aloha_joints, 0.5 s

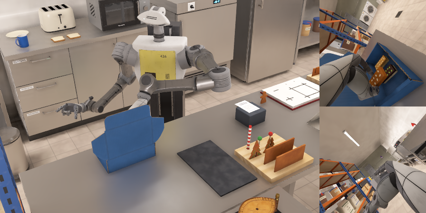R joints -46 12 18 111 30 30 72, 259 -576 763, 99 14 3, 12 -93 34, 74, tips 9 -10 133, 17 112 134, 7 48 80, -11 44 71. L joints 86 45 -80 119 46 -72 47, 649 19 961, 32 29 -90, -69 72 -2, 17, tips 15 -28 134, 17 -74 135, 7 -48 68, -12 -47 60. Torso joints 618. Base. Camera 1983 459 1897, -84 -21 -50, -22 98 -4
[1.509, 0.789, -1.400, 2.075, 0.804, -1.264, 0.821, 0.17, 0.015, -0.028, 0.134, 0.017, -0.074, 0.135, 0.007, -0.048, 0.068, -0.012, -0.047, 0.060, -0.794, 0.214, 0.316, 1.943, 0.524, 0.519, 1.257, 0.71, 0.009, -0.010, 0.133, 0.017, 0.112, 0.134, 0.007, 0.048, 0.080, -0.011, 0.044, 0.071, 0.618, 0.000, 0.000, 0.000]

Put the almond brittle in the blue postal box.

[1.419, 0.664, -1.463, 1.896, 0.656, -1.140, 0.773, 0.02, 0.016, -0.046, 0.129, 0.018, -0.056, 0.130, 0.007, -0.048, 0.068, -0.012, -0.047, 0.060, -0.794, 0.216, 0.314, 1.939, 0.524, 0.525, 1.259, 0.71, 0.009, -0.010, 0.133, 0.017, 0.112, 0.134, 0.007, 0.047, 0.080, -0.010, 0.043, 0.072, 0.619, 0.000, 0.000, 0.000]
